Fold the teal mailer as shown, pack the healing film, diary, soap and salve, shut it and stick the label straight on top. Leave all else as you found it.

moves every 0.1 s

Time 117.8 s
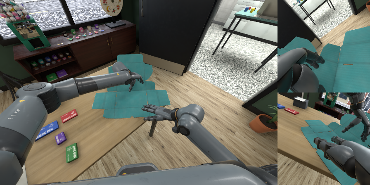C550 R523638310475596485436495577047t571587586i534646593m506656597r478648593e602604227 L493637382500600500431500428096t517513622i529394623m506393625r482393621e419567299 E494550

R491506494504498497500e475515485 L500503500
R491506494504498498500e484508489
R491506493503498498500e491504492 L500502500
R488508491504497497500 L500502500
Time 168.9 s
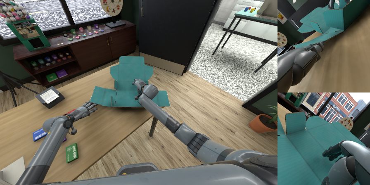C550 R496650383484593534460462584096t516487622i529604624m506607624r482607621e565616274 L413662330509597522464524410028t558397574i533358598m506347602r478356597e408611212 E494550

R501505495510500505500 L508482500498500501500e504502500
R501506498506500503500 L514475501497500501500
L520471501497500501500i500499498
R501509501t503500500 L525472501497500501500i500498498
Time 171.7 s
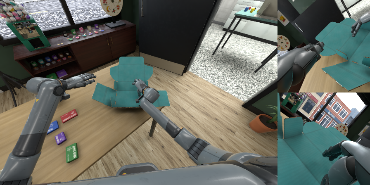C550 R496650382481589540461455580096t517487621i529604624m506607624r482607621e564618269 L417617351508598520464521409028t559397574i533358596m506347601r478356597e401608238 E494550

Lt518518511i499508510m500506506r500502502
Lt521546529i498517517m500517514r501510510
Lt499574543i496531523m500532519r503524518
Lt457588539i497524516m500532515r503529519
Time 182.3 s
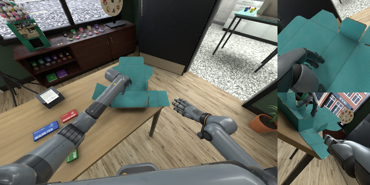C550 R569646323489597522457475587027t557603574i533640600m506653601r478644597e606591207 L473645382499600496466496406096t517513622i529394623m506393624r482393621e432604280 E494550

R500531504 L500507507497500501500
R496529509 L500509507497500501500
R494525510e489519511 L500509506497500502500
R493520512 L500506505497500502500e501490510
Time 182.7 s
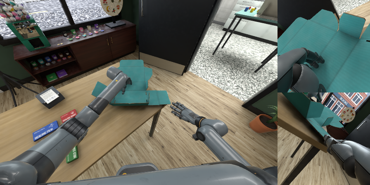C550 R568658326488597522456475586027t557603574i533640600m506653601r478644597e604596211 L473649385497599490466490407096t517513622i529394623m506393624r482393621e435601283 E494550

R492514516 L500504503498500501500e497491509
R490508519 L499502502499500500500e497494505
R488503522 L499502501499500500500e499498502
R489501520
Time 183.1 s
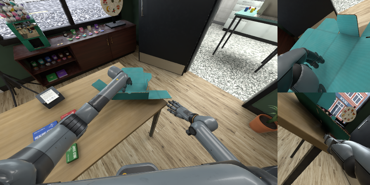C550 R564663334488597522456475586027t557603574i533640600m506653601r478644597e600604219 L473650386496599488466487407096t517513622i529394623m506393624r482393621e435598286 E494550

R492500516
R495500510
hold
hold
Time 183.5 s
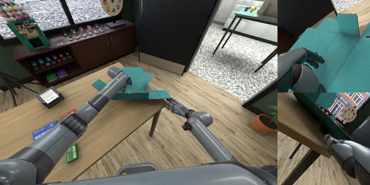C550 R561663339488597522456475586027t557603574i533640600m506653601r478644597e598607223 L473650386496599488466487407096t517513622i529394623m506393624r482393621e435598286 E494550

hold
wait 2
R500499499
hold
hold
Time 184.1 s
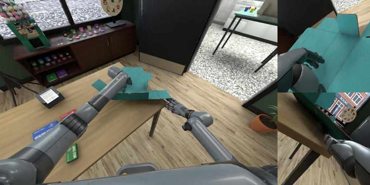C550 R561663338488597522456475586027t557603574i533640600m506653601r478644597e598607223 L473650386496599488466487407096t517513622i529394623m506393624r482393621e435598286 E494550

hold
L500500499504500499500
L500500497508500497500
L499501494512500495500
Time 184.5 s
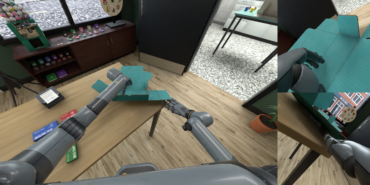C550 R561663338488597522456475586027t557603574i533640600m506653601r478644597e598606222 L473650385498600493466493406096t517513622i529394623m506393624r482393621e433600283 E494550

L498501493516500493500
L498502492519500492500
L499503492519500492500
R500499500 L499503492519500492500
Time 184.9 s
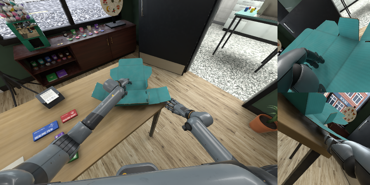C550 R561663338488597522456475586027t557603574i533640600m506653601r478644597e598606223 L473650383507598520467521408096t517513622i529394623m506393624r482393621e428610270 E494550

R499497500 L499503492518500492500
R496490500499500499500 L499503494515500494500t500499500
R492482499498500498500 L499503496511500496500
R486474499497500498500 L499504498506500498500
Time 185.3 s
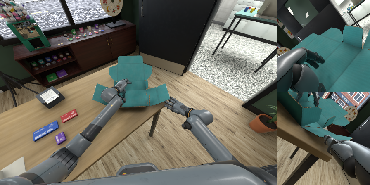C550 R560659338490597520456477587027t557603574i533640601m506653601r478644597e598607223 L473650382515590541469543415096t516513622i529394623m506393624r482393621e428616259 E494550

R480471500497500499500
R475472500497500499500i500504495 L499506500501500499500
R472475499498499498500i501504494
R470480499498499498500i501504494 Lt502500500
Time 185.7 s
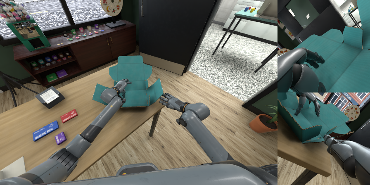C550 R548646337492598516455482588027t557603574i533640600m506653601r478644597e595610226 L473650381516589542469545416096t516513621i529394623m506393624r482393621e428616258 E494550

R469485500498500499500i501504494 Lt502500500
R469488500498500499500i501504494
R471490499498499499500i501504493 Lt502502499
R477493500498499499500i501504493 Lt502503498
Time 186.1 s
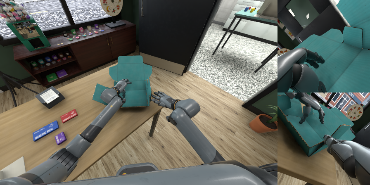C550 R535641337493599513455485588028t557603574i533642598m506653601r478644597e589614231 L473650381516589542469545416096t516512621i529394623m506393624r482393621e428616258 E494550

R485495500i500503493 L500506500t502505497
R498494500i500503493 Lt502505498
R510492501502500501500i500502494 Lt502505498
R522488501503500502500i500501496
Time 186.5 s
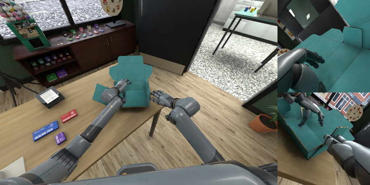C550 R536638337493599514456484588029t557603574i534644591m506653601r478644597e589614232 L473650381516589542469545416096t517514620i529394623m506393624r482393621e428616258 E494550

R529483502504500502500i500501497
R531478506504499502500i500501499
R530475510i500501500e515490503
R525474518501500500500i500499503e513494515
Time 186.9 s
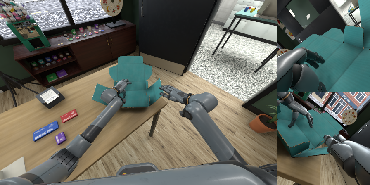C550 R549628340490598519455479587030t557603574i534645590m506653601r478644597e596610230 L473650381516589543469545416096t517514620i529394623m506393624r482393621e428616258 E494550

R520475526i500498505
R514479534
R509484537i500498504
R506489531
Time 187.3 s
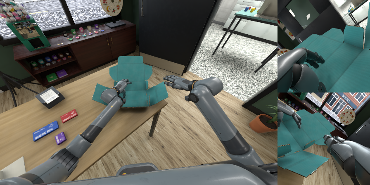C550 R554619355490598518455479587028t557603574i533643595m506653601r478644597e600608245 L473650381516589543469545416096t517515620i529394623m506393624r482393621e428616258 E494550

R503493523
R501496512
hold
hold
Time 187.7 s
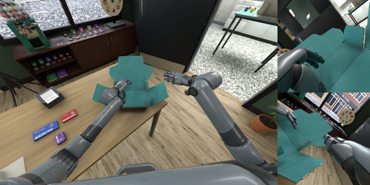C550 R555618359490598518456479587028t557603574i533643596m506653601r478644597e600607251 L473650381516589543469545416096t517515620i529394623m506393624r482393621e428616258 E494550

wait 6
Lt501504499
hold
hold
Rt502499500i500499501 Lt501503499
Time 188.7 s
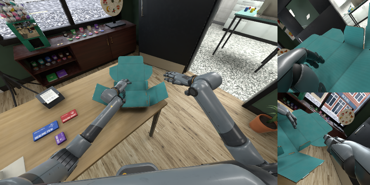C550 R555618359490598519456479587028t557603574i533642596m506653601r478644597e600607251 L473650381516589543469545416096t517515620i529394623m506393624r482393621e428616258 E494550

Rt516486508i499493508m500495505r500499501
Rt523459526i498481518m500486513r501493507
Rt506430542i497473522m500472519r502484514
Rt465413541i497474517m500466516r503471519
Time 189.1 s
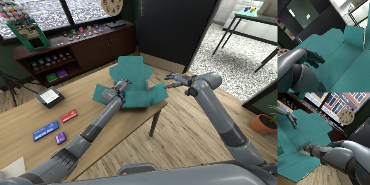C550 R555618359490598519456479587050t579564600i531625614m506637615r479636605e600607251 L473650381516589542469545416096t517515620i529394623m506393624r482393621e428616258 E494550

Rt441424523i498482510m500473510r502478513
Rt455458507m500485504r502484508
Rt479478497m500492501r501490504
Rt489491497
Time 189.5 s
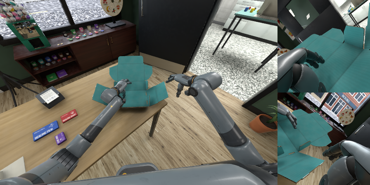C550 R555618359490598519456479587096t523490623i529605624m506608625r482609620e600607251 L473650381516589542469545416096t517515620i529394623m506393624r482393621e428616258 E494550

Rt493495498
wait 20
Lt501503499
hold
hold
hold
hold
hold
hold
Lt501502499
hold
hold
hold
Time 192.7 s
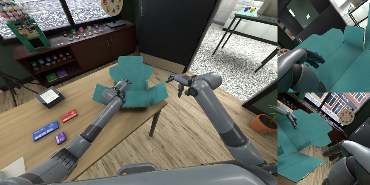C550 R555618359490598519456479587096t517487622i529605624m506607624r482607621e600607251 L473650381516589542469545416096t517515620i529394623m506393624r482393621e428616258 E494550

Rt504505501i500499500r500498500
Rt506510502i500502499r501492502
Rt505514503i500496501r501491502
Rt503516502r501491502
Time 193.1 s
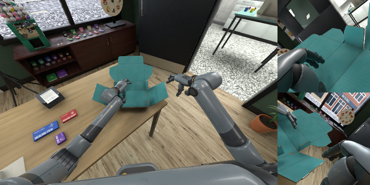C550 R555618359490598519456479587090t522497624i528600625m506607624r483600623e600607251 L473650381516589542469545416096t517515620i529394623m506393624r482393621e428616258 E494550

Rt502514500r501491501
Rt501511499r501491501
Rt501508499r501491501
Rr501491500
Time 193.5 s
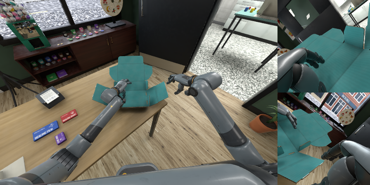C550 R555618359490598519456479587072t524512624i528596627m506607624r484589624e600607251 L473650381516589542469545416096t517515620i529394623m506393624r482393621e428616258 E494550

Rr501492500
Rr501494499
Rt500501500r500496499
Rr500497499
Rr500497499
Rr500497499
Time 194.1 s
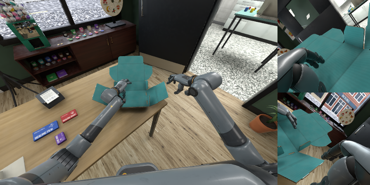C550 R555618359490598519456479587069t524515624i528596627m506607624r485578622e600607251 L473650381516589542469545416096t517515620i529394623m506393624r482393621e428616258 E494550

R500501501r500497499
hold
Rr500498499
hold
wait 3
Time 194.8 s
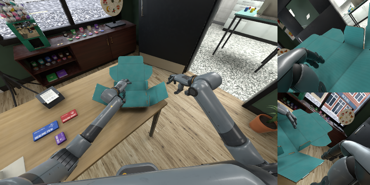C550 R555618359490598519456479587069t524515624i528596627m506607624r485574621e600607251 L473650381516589542469545416096t517515620i529394623m506393624r482393621e428616258 E494550

R493499505500494498500
R486498509500487496500
R478497515499480493500 Lt501502499
R472496519499474491500
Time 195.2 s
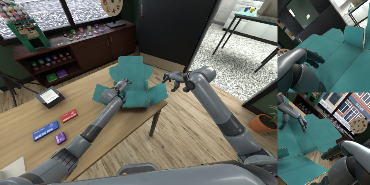C550 R548617364494598516435484574069t524515624i528596627m506607624r485574621e601604260 L473650382516589542469545416096t516515620i529394623m506393624r482393621e428616258 E494550

R469495521499471491500
R468495521498470491500 Lt501503499
R467494521498470490500
R467494522499470490500
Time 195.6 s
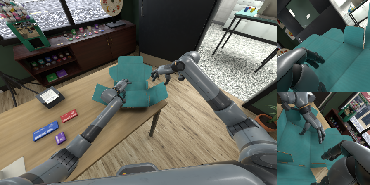C550 R535615372501599513410495543069t524515624i528596627m506607624r485574621e598594283 L473650381516589542469545416096t517515620i529394623m506393624r482393621e428616258 E494550

R467494522499470491500
R469496521499472492500
R473504519499478493500
R478514517500484495500
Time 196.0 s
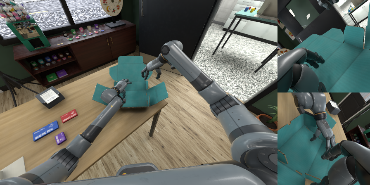C550 R521615381509599513400509501069t524515624i528596626m506607624r485574621e585585302 L473650381516589542469545416096t517515620i529394623m506393624r482393621e428616258 E494550

R484524514500491497500
R490531512
R493534510
R495533508
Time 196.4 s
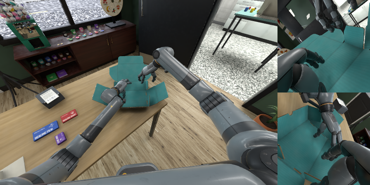C550 R517627386510599514401511496069t524515624i528596626m506607624r485574621e575585305 L473650381516589542469545416096t517515620i529394623m506393624r482393621e428616258 E494550

R497531505
R499528503
R500522502
R500515501
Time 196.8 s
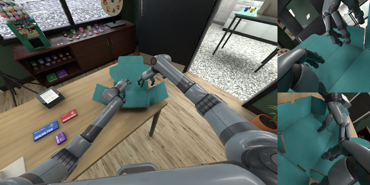C550 R516639387510599514401511496070t524515624i528596626m506607624r485574621e572587305 L473650381516589542469545416096t517515620i529394623m506393624r482393621e428616258 E494550

R500508501
hold
hold
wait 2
Rt500509500
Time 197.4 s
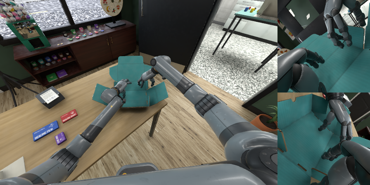C550 R516641387510598514401511496070t524515624i528596626m506607624r485574621e571588305 L473650381516589542469545416096t517515620i529394623m506393624r482393621e428616258 E494550

Rt498512500i500497501
Rt499516498i499491501
Rt500516498i499491502
Rt501515497i499491501
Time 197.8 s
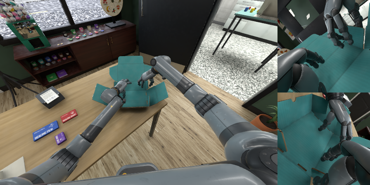C550 R516641387510598514401511496049t523532623i527588628m506607624r485574621e571588305 L473650381516589542469545416096t517515620i529394623m506393624r482393621e428616258 E494550

Rt502514497i499491500
Rt502513496i499491500
Rt502512497i499491500
Ri499491499
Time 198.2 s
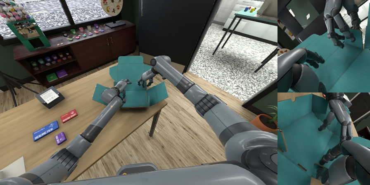C550 R516641387510598514401511496027t525549619i526577628m506607624r485574621e571588305 L473650381516589542469545416096t517515620i529394623m506393624r482393621e428616258 E494550

Ri499491499
Ri499491499
Ri499491498
Rt500502498i499491498
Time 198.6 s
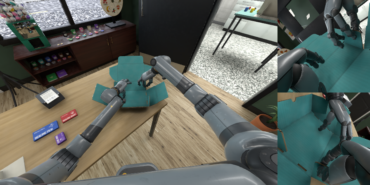C550 R516641387510598514401511496019t526552619i525569627m506607624r485574621e571588305 L473650381516589542469545416096t517515620i529394623m506393624r482393621e428616258 E494550

Rt500501498
Rt500503498
Rt500506497
Rt500509495
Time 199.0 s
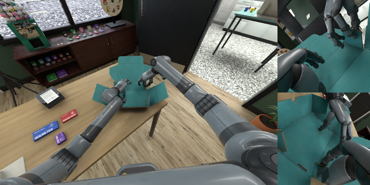C550 R516641387510598514401511496020t526550618i525566627m506607624r485574621e571588305 L473650381516589542469545416096t517515620i529394623m506393624r482393621e428616258 E494550

Rt501512494
hold
hold
hold
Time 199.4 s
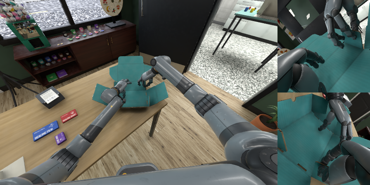C550 R516641387510598514401510496018t526553617i525568627m506607624r485574621e571588305 L473650381516589542469545416096t517515620i529394623m506393624r482393621e428616258 E494550

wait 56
Lt500502499
hold
hold
hold
L499501499499499500500
R500501501 L500495497497499501500
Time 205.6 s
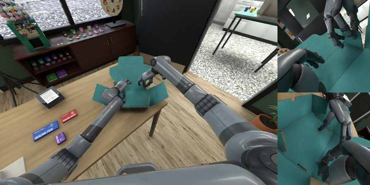C550 R516641387510599514401510496017t526554617i525568627m506607624r485574621e571588305 L473650381515590542470544416096t517515620i529394623m506393624r482393621e428616258 E494550

R500502501 L501486496496499502500
R500503500 L501478495495499502500t500499501
R500503498 L499473493494499502500t500497502
R499503496 L497469491493499503500
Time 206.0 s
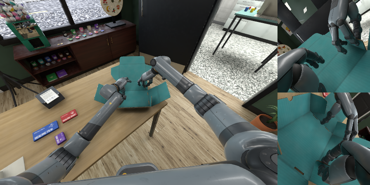C550 R516642387510599514401510496016t526555616i525568627m506607624r485574621e571588305 L473642379512593535470537412096t517515620i529394623m506393624r482393621e426615259 E494550

R499504494500501499500 L493464490493500503500t500498501
R499505492 L489460488494500502500t500498501
R499506491500502498500 L483461485496499500500t500499501
R499506491t500495503 L478465481498497498500
